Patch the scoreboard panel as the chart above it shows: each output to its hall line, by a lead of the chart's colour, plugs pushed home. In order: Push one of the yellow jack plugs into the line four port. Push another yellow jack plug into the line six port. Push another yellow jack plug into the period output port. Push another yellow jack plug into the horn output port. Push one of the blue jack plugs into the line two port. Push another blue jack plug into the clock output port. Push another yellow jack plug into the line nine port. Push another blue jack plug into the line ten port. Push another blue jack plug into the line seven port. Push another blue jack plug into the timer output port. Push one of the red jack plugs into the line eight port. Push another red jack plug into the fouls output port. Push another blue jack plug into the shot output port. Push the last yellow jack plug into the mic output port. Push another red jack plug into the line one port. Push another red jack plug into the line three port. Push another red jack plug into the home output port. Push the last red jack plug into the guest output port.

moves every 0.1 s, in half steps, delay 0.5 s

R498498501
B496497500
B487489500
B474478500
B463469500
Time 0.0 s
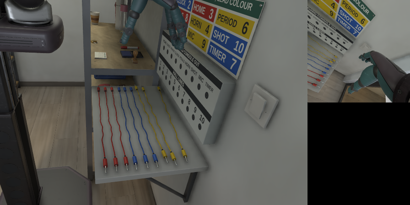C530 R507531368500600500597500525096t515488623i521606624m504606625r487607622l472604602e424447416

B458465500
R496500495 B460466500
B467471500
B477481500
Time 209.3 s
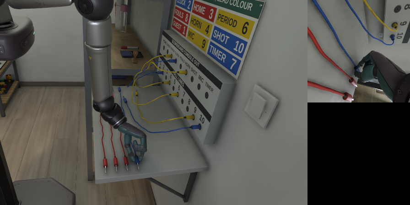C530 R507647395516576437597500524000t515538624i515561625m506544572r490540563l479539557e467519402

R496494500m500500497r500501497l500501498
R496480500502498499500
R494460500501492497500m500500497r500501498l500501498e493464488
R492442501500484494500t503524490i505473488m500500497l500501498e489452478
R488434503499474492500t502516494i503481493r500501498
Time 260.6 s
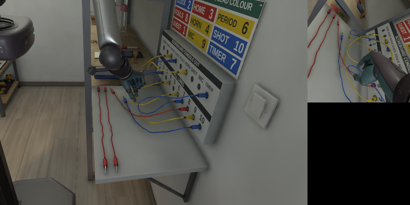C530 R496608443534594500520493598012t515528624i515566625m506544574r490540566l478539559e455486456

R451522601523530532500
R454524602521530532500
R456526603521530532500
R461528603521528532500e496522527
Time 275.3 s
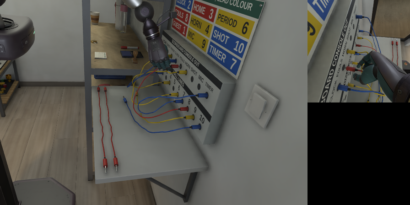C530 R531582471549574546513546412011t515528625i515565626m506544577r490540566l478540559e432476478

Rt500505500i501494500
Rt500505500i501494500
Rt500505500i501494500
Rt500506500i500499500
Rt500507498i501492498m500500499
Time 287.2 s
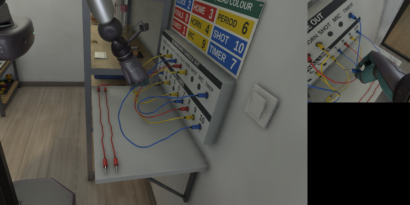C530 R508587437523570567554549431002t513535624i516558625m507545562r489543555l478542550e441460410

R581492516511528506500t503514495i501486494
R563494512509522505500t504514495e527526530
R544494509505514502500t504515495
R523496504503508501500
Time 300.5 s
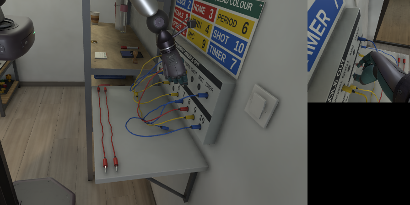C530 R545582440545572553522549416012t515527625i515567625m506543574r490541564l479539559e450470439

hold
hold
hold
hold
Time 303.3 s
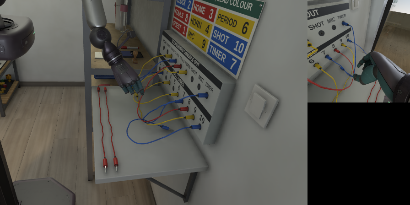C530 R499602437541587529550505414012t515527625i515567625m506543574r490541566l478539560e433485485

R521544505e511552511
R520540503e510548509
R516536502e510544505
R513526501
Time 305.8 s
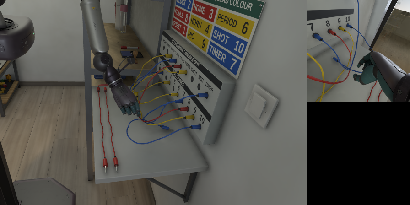C530 R502626436535591523553500416012t515527625i515567625m506543574r490541566l478539560e437511492

R499504498
hold
hold
hold
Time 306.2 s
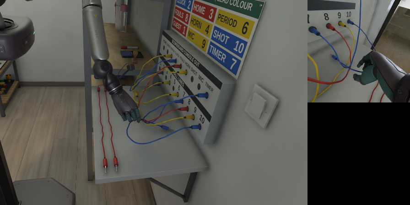C530 R502632435535591523555500417012t515527625i515567625m506543574r490541566l478539560e439517491

Rt500506500i500495500
hold
Rt500506500i500494500
Rt500506500i500494500
Rt500506500i500494500
Rt500506500i501494500
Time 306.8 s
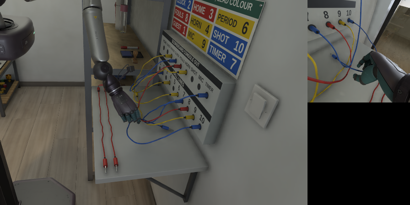C530 R502632435535591523555500417012t515528625i515567626m506543574r490541566l478539560e439517491

Rt500506500i501494500
Rt500507499i501494499
Rt500508499i501493498
Rt500508499i501492498
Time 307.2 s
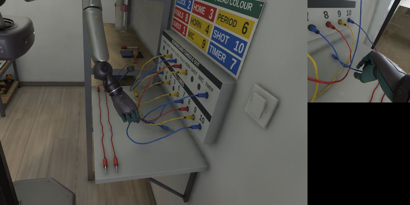C530 R502632435535591523555500417001t515536625i516559626m506543574r490541566l478539560e439517491

Rt500506498i501492498
Rt501511496i502487496m500500498r500500498l501500498
Rt501518494i503481493m501500497r500500497
Rm501500497l501500497
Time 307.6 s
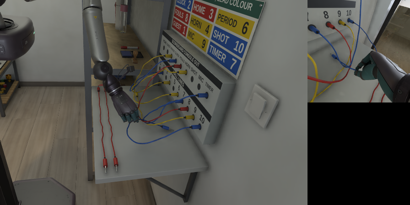C530 R502632435535591523555500417000t515539626i516555626m506543574r490541566l478539560e439517491

Rm500500497r500500497
Rm500500497r500500497l501500497
Rm500500497
Rm500500497r500500497l500500498
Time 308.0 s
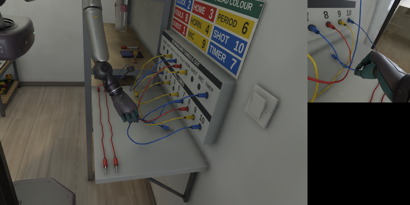C530 R502632435535591523555500417000t515539626i516554626m506543573r490541565l479539559e439517491

Rm500500497l500500498
Rm500500497r500501497l500500498
Rm500500497l500501498
Rm500501498
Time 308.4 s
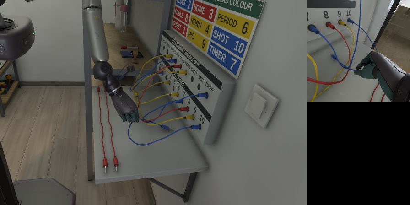C530 R502632435535591523555500417000t515541626i516555626m506543569r490540561l479539555e439517491

Rr500501499l500501499
Rm500501499l500501499
Rm500501499r499501499l500501499
Rr499501499l500501499
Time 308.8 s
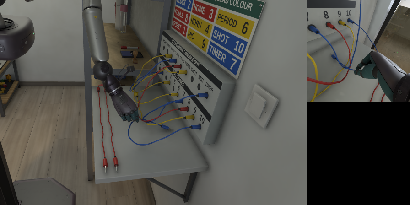C530 R502632435535591523555500417000t515541626i516555626m506543564r490541557l479540552e439517491

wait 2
R489492494r500501500
R479484491
R467474487
R462470485e491476504
R456466481e489474504
R453464480
R453460480
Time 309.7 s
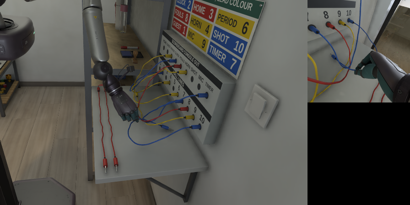C530 R502632435535591523555500417000t515541626i516555626m506545563r490543556l478542551e439516491

R455460477
R459458477
R460456475
R462454474
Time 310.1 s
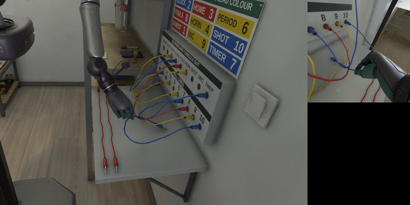C530 R495627433535591523555500417000t515541626i516555626m506545563r490543556l478542551e437512492

R462454474
R462454474e494462491
R465452475e492462490
R465452475
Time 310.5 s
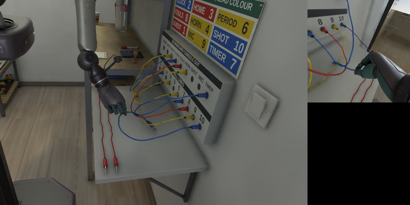C530 R488620429535591523555500417000t515541626i516555626m506545563r490543556l478542551e436505491

R465452475
R468452474
R473450474
R480448476
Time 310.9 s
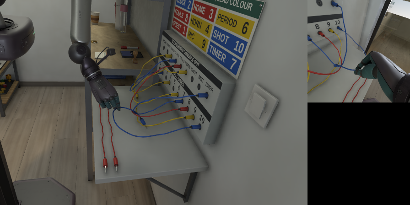C530 R482612425535591523555500417000t515541626i516555626m506545563r490543556l478542551e435498489

R486444475e489444472
R491444476
R496442474
R496442474
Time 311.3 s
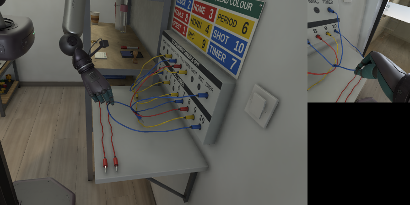C530 R476604422535591523555500417000t515541626i516555626m506545563r490543556l478542551e435491486

R497442475
R498446477
R499452481
R498462484e478460476
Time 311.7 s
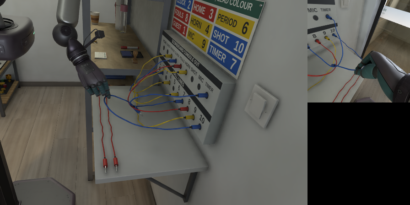C530 R474595418535591523555500417000t515541626i516555626m506545563r490543556l478542551e433480481

R497474488e483474485
R497486493
hold
hold
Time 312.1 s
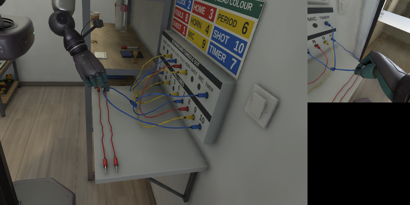C530 R474586414535591523555500417000t515541626i516555626m506545563r490543556l478542551e428469474

hold
hold
hold
hold
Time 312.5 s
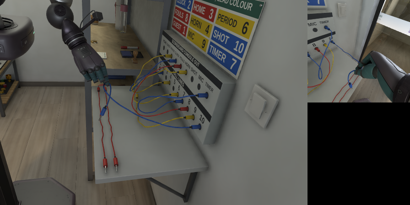C530 R474582413535591523555500417000t515541626i516555626m506545563r490543556l478542551e426465472

hold
hold
hold
hold
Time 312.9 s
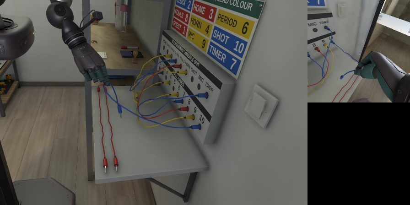C530 R474582413535591523555500417000t515541626i516554626m506545563r490543556l478542551e426465472

hold
hold
hold
hold
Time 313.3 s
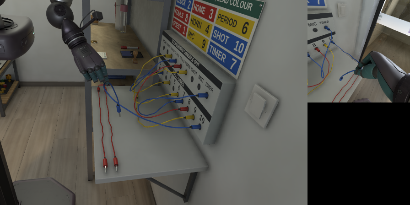C530 R474582413535591523555500417000t515541626i516555626m506545563r490543556l478542551e426465472

hold
hold
hold
hold
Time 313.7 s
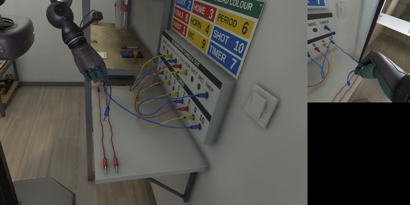C530 R474582413535591523555500417000t515541626i516554626m506545563r490543556l478542551e426465472

hold
hold
hold
hold
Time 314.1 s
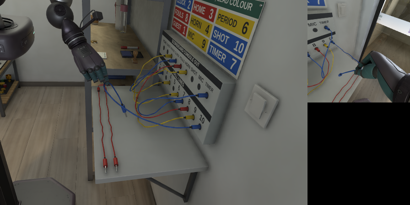C530 R474582413535591523555500417000t515541626i516555626m506545563r490543556l478542551e426465472

hold
hold
hold
hold
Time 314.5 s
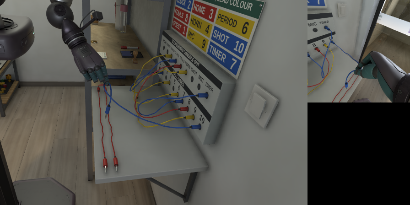C530 R474582413535591523555500417000t515541626i516554626m506545563r490543556l478542551e426465472

hold
hold
hold
hold
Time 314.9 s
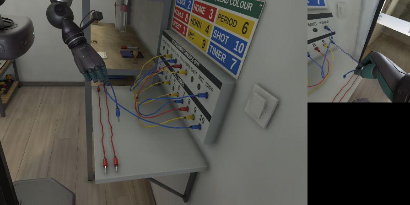C530 R474582413535591523555500417000t515541626i516554626m506545563r490543556l478542551e426465472

hold
hold
hold
hold
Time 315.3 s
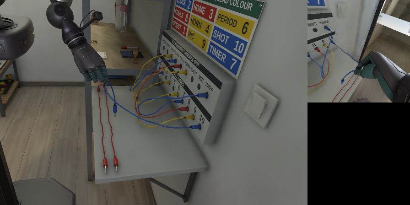C530 R474582413535591523555500417000t515541626i516555626m506545563r490543556l478542551e426465472

hold
hold
hold
hold
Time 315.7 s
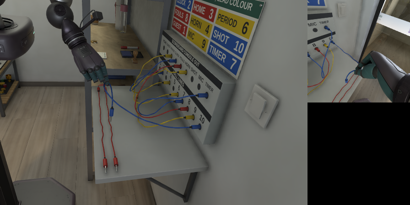C530 R474582413535591523555500417000t515541626i516554626m506545563r490543556l478542551e426465472

hold
hold
hold
hold
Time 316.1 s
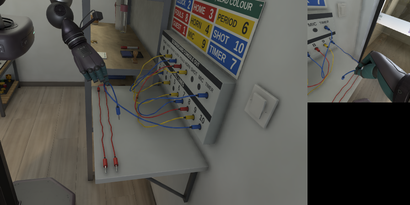C530 R474582413535591523555500417000t515541626i516555626m506545563r490543556l478542551e426465472

hold
hold
hold
hold
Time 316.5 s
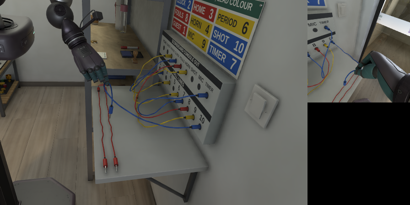C530 R474582413535591523555500417000t515541626i516554626m506545563r490543556l478542551e426465472

hold
hold
hold
hold
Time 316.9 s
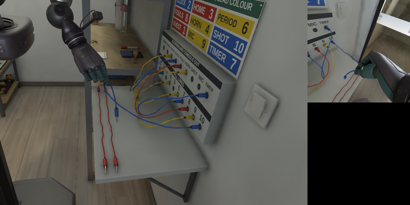C530 R474582413535591523555500417000t515541626i516554626m506545563r490543556l478542551e426465472

hold
hold
hold
hold
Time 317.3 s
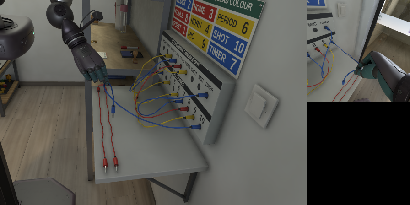C530 R474582413535591523555500417000t515541626i516554626m506545563r490543556l478542551e426465472

hold
hold
hold
hold
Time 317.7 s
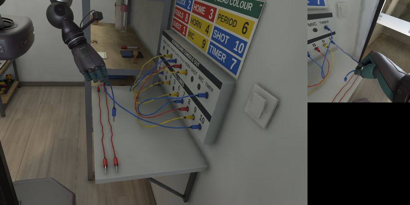C530 R474582413535591523555500417000t515541626i516554626m506545563r490543556l478542551e426465472

hold
hold
hold
hold
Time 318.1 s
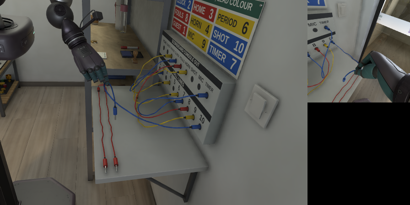C530 R474582413535591523555500417000t515541626i516554626m506545563r490543556l478542551e426465472

hold
hold
hold
hold
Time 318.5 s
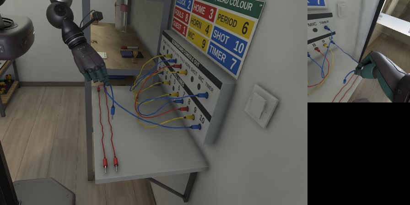C530 R474582413535591523555500417000t515541626i516554626m506545563r490543556l478542551e426465472

hold
hold
hold
hold
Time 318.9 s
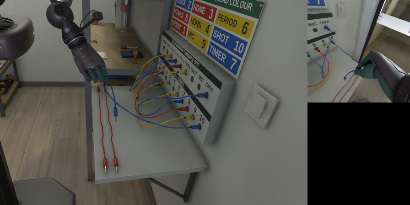C530 R474582413535591523555500417000t515541626i516554626m506545563r490543556l478542551e426465472

hold
hold
hold
hold
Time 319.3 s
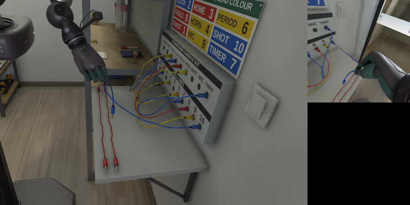C530 R474582413535591523555500417000t515541626i516554626m506545563r490543556l478542551e426465472

hold
hold
hold
hold
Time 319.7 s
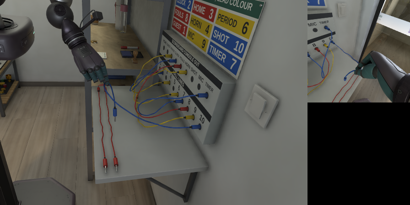C530 R474582413535591523555500417000t515541626i516554626m506545563r490543556l478542551e426465472

hold
hold
hold
hold
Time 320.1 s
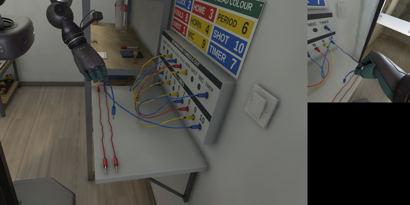C530 R474582413535591523555500417000t515541626i516554626m506545563r490543556l478542551e426465472

hold
hold
hold
hold
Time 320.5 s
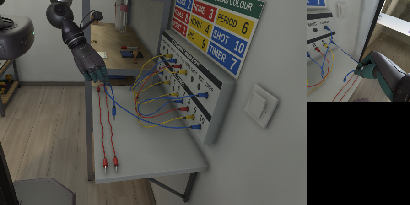C530 R474582413535591523555500417000t515541626i516554626m506545563r490543556l478542551e426465472

hold
hold
hold
hold
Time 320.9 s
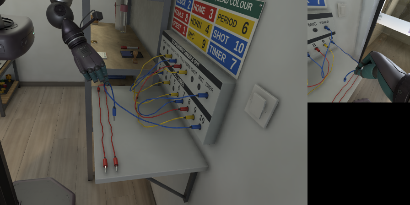C530 R474582413535591523555500417000t515541626i516554626m506545563r490543556l478542551e426465472

hold
hold
hold
hold
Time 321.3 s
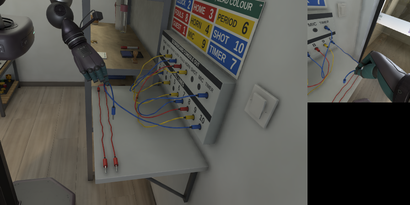C530 R474582413535591523555500417000t515541626i516554626m506545563r490543556l478542551e426465472

hold
hold
hold
R508508499
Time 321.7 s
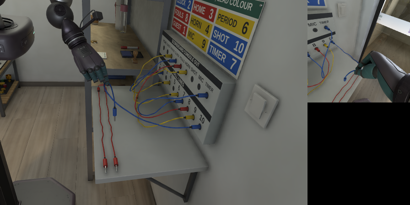C530 R474582413535591523555500417000t515541626i516554626m506545563r490543556l478542551e426465472

R520520501
R534534504
R541542506
R547548505
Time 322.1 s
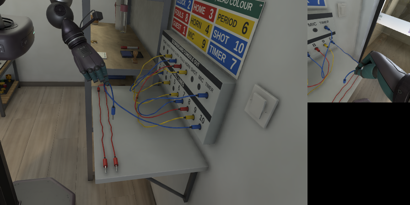C530 R474582413535591523555500417000t515541626i516554626m506545563r490543556l478542551e426465472

R547552505
R548554507e541564516
R545554506e536564516
R541552506
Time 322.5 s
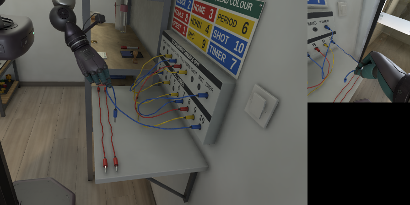C530 R478585413535591523555500417000t515541626i516554626m506545563r490543556l478542551e431471474

R532548505
R520546503
R511542500
R504542500
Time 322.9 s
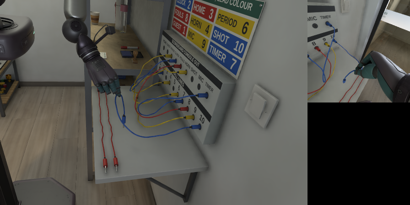C530 R486594415535591523555500417000t515541626i516554626m506545563r490543556l478542551e438481476

R497540499
R493540498
R486540497e508554516
R477540496e508556514
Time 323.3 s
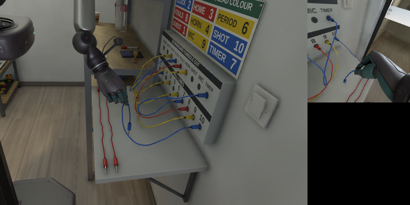C530 R492603416535591523555500417000t515541626i516554626m506545563r490543556l478542551e443489478

R467540493e507552517
R463538493e506554510
R458540491e505554513
R456540491e504554511
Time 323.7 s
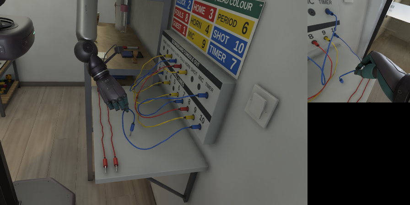C530 R491610416535591523555500417000t515541626i516554626m506545563r490543556l478542551e445497480

R456538491e502558510
R454538492
R456540491
R456540491
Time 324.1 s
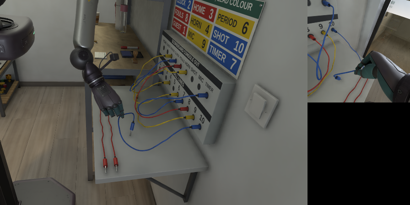C530 R486617415535591523555500417000t515541626i516554626m506545563r490543556l478542551e446506482

R456540491
R454538492
R455538490
R458536491e495554504
